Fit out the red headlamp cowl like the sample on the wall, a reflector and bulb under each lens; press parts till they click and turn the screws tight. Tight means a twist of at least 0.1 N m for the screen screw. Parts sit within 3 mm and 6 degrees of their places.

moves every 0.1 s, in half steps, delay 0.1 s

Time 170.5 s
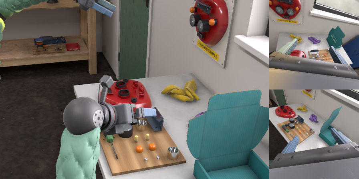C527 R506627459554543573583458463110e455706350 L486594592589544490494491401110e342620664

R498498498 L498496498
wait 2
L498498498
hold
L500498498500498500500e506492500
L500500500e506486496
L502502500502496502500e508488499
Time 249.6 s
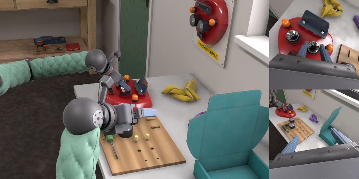C527 R506627459554543573583458463110e455706350 L500686610559574534550500413039e374691661

L498504500
L498502500
hold
hold
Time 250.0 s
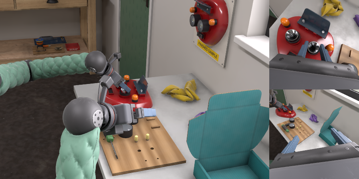C527 R506627459554542573583458463110e455706350 L500687610559573534550500413039e373692661

L498496498
hold
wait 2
L498496500500500500510
hold
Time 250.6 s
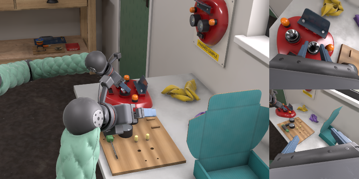C527 R506627459554543573583458463110e455706350 L500687610559574534550500413039e374692661

hold
hold
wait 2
L498478496
L499458490
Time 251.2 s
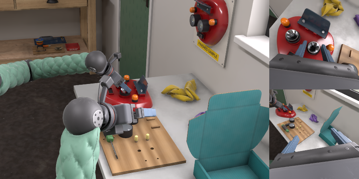C527 R506627459554543573583458463110e455706350 L500687610559574534550500413049e374692661

L509450461500508498500
L519452430500516498479
L525468408500520500500
L526488400500520500500
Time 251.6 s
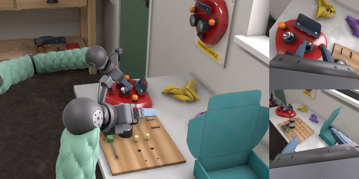C527 R506627459554543573583458463110e455706350 L502678602561573530545500411049e381682664

L525498408500518500500
L520498420500516500500
L518498426500516500500
L518498422498518498500e555334480
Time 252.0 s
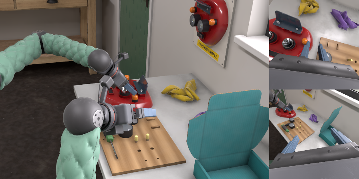C527 R506627459554543573583458463110e455706350 L508677583564573523533501406028e393651667

L520498418498518500500e566350467
L521500414500518500500
L527498402500520500500
L528498392498524500500
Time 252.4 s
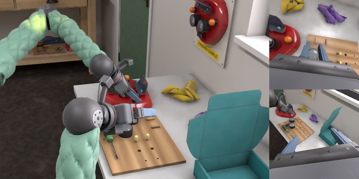C527 R506627459554543573583458463110e455706350 L513678567567573515521501402028e405619661

L529502385498524500500e600402424
L526506394500522498500e595430427
L521512410500518498500e585450433
L517518429498512500500e574470442
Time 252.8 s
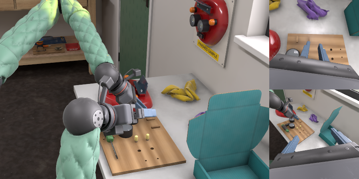C527 R506627458554543573583458463110e455706350 L519678546568573505507500400028e425596646

L510520453498508500500
L504516474
L499508488
hold
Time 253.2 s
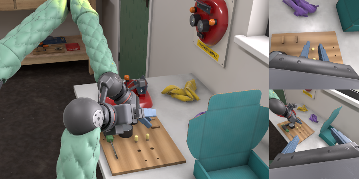C527 R506627459554543573583458463110e456706350 L523683533568573499499500400028e435592638

hold
hold
L500512500
L500526500
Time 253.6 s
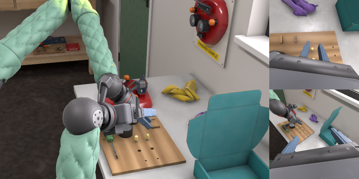C527 R506627459554543573583458463110e455706350 L523684532569573499499500400028e436592637

L498534498
L498536498
L498528498e525518490
L498518498e520516494
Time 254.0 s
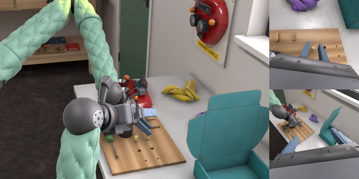C527 R506627459554543573583458463110e456706350 L523692532568573499499500400028e439594636

hold
hold
hold
L498498498500500500472
hold
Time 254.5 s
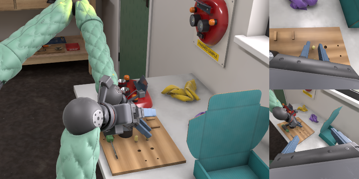C527 R506627459554543573583458463110e455706350 L523694532569573499499500400028e441596636

hold
hold
hold
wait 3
L498476500
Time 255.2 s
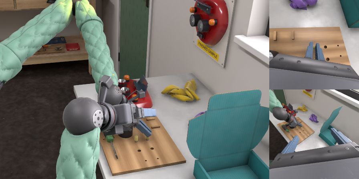C527 R506627459554543573583458463110e455706350 L523694532569573499499500400009e441596636

L496454502
L493430511500498500500e471478508
L490418523500494500500e457480517
L486418547502490500500e442494533
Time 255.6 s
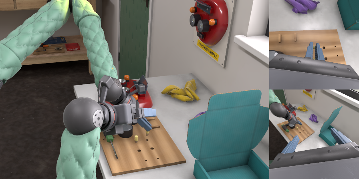C527 R506627459554542573583458463110e455706350 L523686533568573499499500400009e436593638

L481430572502484500500e431514547
L475454590500480500500e426542558
L474472600500480500500e425564562
L470486607500478500500e425584562
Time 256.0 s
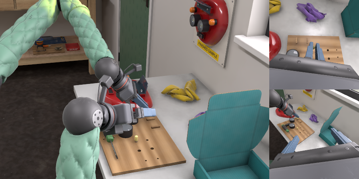C527 R506627459554542573583458463110e456706350 L519672547568573506509500400009e420597649

L470494605502478500500e430596556
L472496600502478500500e436618551
L475496590502480500500
L475498586502482500500
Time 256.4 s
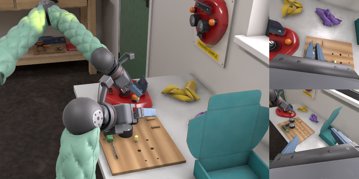C527 R506627459554543573583458463110e455706350 L513670570566573516524499403009e402620662

L476498580502482500500
L476500578502482500500e466642507
L475498586502482500500e460634499
L471498598502480498500e451630492
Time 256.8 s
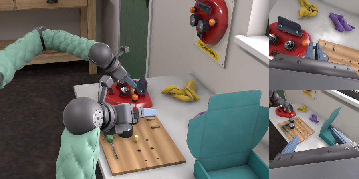C527 R506627459554543573583458463110e455706350 L508670587564573524536500407009e392655667

L470496605502478498500
L468496607502476500500
L470500605502478500500
L471502598502480500500
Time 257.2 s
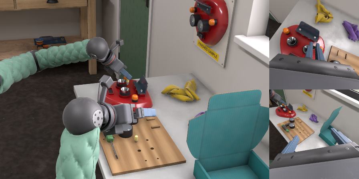C527 R506627459554542573583458463110e455706350 L503670606560573532547499412009e381682664

L475510586502482500500
L479516568502486500500
L484518547
L490514525
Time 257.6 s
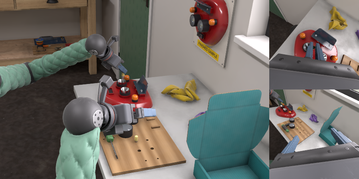C527 R506627459554543573583458463110e455706350 L497673627555573540559500420009e373696659

L495508512
hold
hold
hold
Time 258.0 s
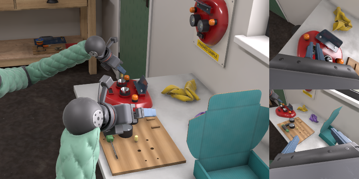C527 R506627459554543573583458463110e455706350 L496676631555573541560500420009e370700658

L498498498
L498500498500498500500
L498504496
L498506496
L498508498
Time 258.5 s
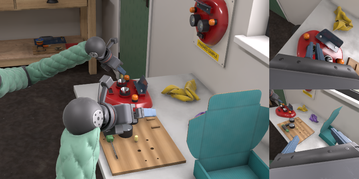C527 R506627459554543573583458463110e455706350 L496677630554573542561500421009e370700658

L498506500
L498506500
L498508498
L498508498
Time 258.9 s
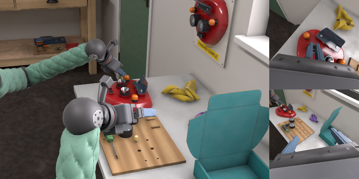C527 R506627459554543573583458463110e455706350 L496680631554573542561500421009e369701658

L498508498
L498508498
L498508498
L498506498
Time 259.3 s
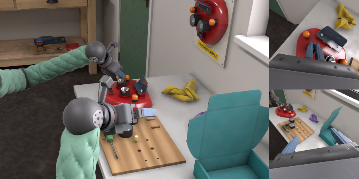C527 R506627459554543573583458463110e455706350 L496682630554573542561500421009e368702657

L498508498
L498508498
L498508498
L498508500
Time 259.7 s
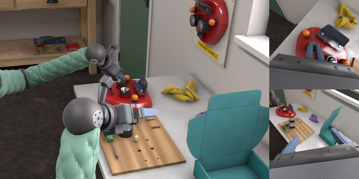C527 R506627459554543573583458463110e455706350 L496685630554573542561500421009e367703657

L498508500
L498512500
L500518500
L500520502
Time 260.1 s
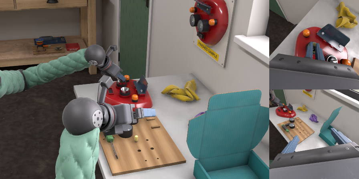C527 R506627458554542573583458463110e455706350 L496685630555572542561500421009e366704656

L500526502
L500498500500500500500
L500498500498500504500
hold
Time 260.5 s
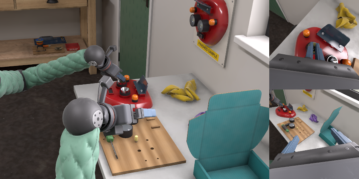C527 R506628459554543573583458463110e455706350 L496685630556571543561500421008e365704656

hold
hold
hold
L498498498500500500510
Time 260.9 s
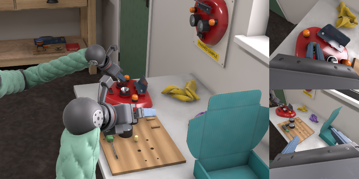C527 R506627459554543573583458463110e455706350 L496685631555572542561500421008e366704656

L496498498500500500506
hold
L498498498
hold
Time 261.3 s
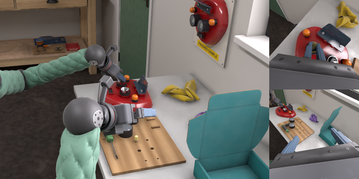C527 R506627459554543573583458463110e455706350 L496686631555572542561500421014e366704656

hold
hold
hold
L498476496
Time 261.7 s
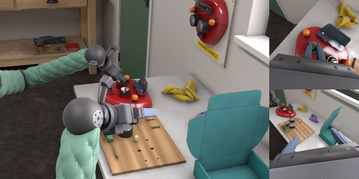C527 R506627459554543573583458463110e455706350 L496686630555572542561500421014e366704656

L499458488500502500500
L505452460500508502500
L510458427500516502514
L513474405500520500500
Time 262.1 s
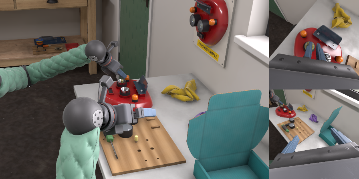C527 R506627459554543573583458463110e455706350 L497679627555573541559500419014e370699658

L514490395498522500500
L516498388498522500500
L515500386500522500500
L515500384500524500500
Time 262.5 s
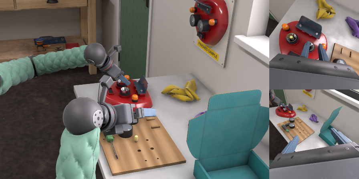C527 R506627459554543573583458463110e455706350 L501677602561573531544500410028e379687663

L516498390498524500500
L511498407498520500500
L508498423498516500500
L507498435498514500500
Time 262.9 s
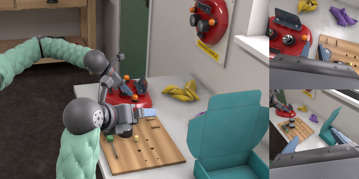C527 R506627459554543573583458463110e455706350 L504677581565573521530501405028e390661666

L507498433500514500500e543334489
L508498425500516500500e556334474
L510498421498516500500e563348461
L511498413498518500500e572362450
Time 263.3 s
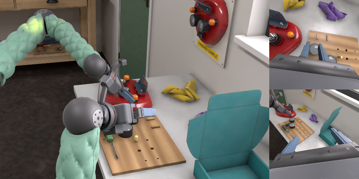C527 R506627459554543573583458463110e455706350 L506678566567573514520501402028e400628664

L512498399500522500500e587370435
L514502389500522500500e597384428
L514506391498522500500e596410422
L511510403498518500500e589434429
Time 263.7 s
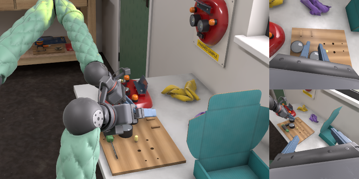C527 R506627459554543573583458463110e455706350 L510679545568573504506501400028e416601652

L508516423500514500500e577458438
L506518447500508500500
L502518468498504500500
L499510484
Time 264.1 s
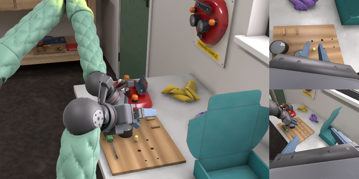C527 R506627459554543573583458463110e456706350 L512682531568574499498501400028e432590639

hold
hold
hold
L498500498
L500512498
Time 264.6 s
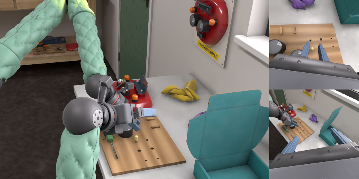C527 R506627459554543573583458463110e455706350 L512684529568574498497500400028e434590637

L500524500
L498534500
L498534498e529520492
L498528498e525518492
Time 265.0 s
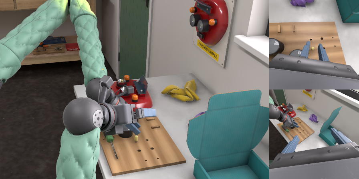C527 R506627459554543573583458463110e455706350 L512689529568574498497500400028e437592636

L498518498e519512492
Le513506493
L498498498
hold
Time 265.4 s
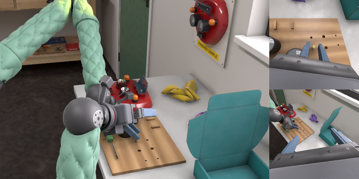C527 R506627459554543573583458463110e455706350 L512694529568574498497500400028e440594636

L498498500502500500472
hold
L498496498
hold
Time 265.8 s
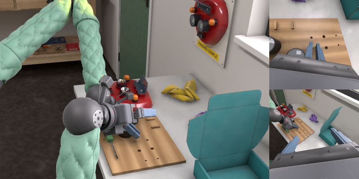C527 R506627459554543573583458463110e455706350 L512694529568574498497500400011e440594636

hold
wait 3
L498476498
L498454502
L495428512500498500500e463482515
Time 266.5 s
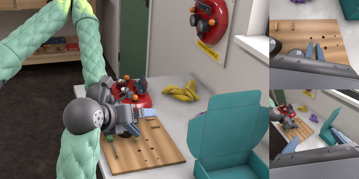C527 R506627459554543573583458463110e455706350 L512691529568574498497500400010e439593636

L494414527500494500500e446486528
L490418553500488500500
L488432579500484500500
L485456597500480500500e419554564
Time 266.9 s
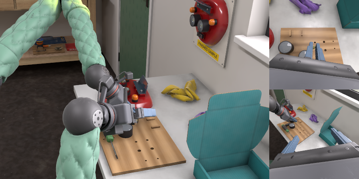C527 R506627459554542573583458463110e455706350 L511677536568574501501500400010e426590643

L484474608500476500500e423580566
L483488612502476500500e427602564
L482494610502476500500
L483498598502478500500
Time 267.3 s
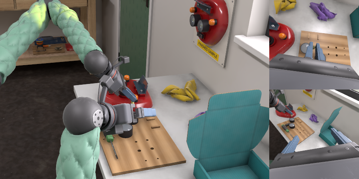C527 R506627459554543573583458463110e455706350 L508671558566574511517500401010e407608658

L484498585502480500500
L488498577502482498500
L488498575502482498500e471652514
L486500579502482500500e468634504
